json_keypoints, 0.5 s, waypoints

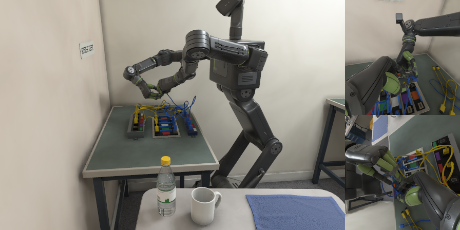R 398 -162 186, -95 -6 -31, 17 75 -64, 4, tips 15 37 124, 24 56 125, 6 55 125, -10 43 56, -22 42 51. L 394 -120 208, -1 -63 -77, -98 14 -10, 16, tips 15 -25 125, 15 -69 125, 7 -43 74, -10 -40 66, -21 -39 59. Base. Camera 695 1154 553, -25 -90 -35, -96 27 -1
{"right": {"points": [512.2, -155.5, 223.4, 396.4, -171.1, 193.9, 400.3, -153.2, 178.6], "thumb": [14.9, 36.7, 124.3], "index": [23.6, 55.9, 125.0], "middle": [6.4, 55.3, 125.4], "ring": [-10.0, 42.8, 55.9], "little": [-21.8, 41.8, 50.8]}, "left": {"points": [394.5, -43.5, 301.1, 376.0, -117.0, 206.4, 411.2, -122.0, 210.1], "thumb": [15.2, -25.1, 124.6], "index": [15.0, -68.6, 125.3], "middle": [6.6, -42.9, 74.5], "ring": [-9.7, -40.4, 65.9], "little": [-21.3, -38.7, 59.4]}, "base": [0.0, 0.0, 0.000]}

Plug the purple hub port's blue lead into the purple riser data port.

{"right": {"points": [512.2, -155.2, 223.8, 396.6, -169.3, 193.0, 399.9, -154.4, 180.2], "thumb": [14.8, 53.6, 118.3], "index": [22.2, 48.2, 122.1], "middle": [5.1, 46.2, 120.8], "ring": [-10.2, 43.1, 55.8], "little": [-21.4, 41.8, 50.7]}, "left": {"points": [393.9, -44.5, 298.3, 375.7, -118.5, 203.9, 411.2, -123.3, 207.6], "thumb": [15.4, -24.8, 124.8], "index": [14.6, -68.8, 125.3], "middle": [6.6, -43.1, 74.7], "ring": [-9.7, -40.4, 66.0], "little": [-21.0, -38.8, 58.9]}, "base": [-0.1, 0.0, 0.000]}
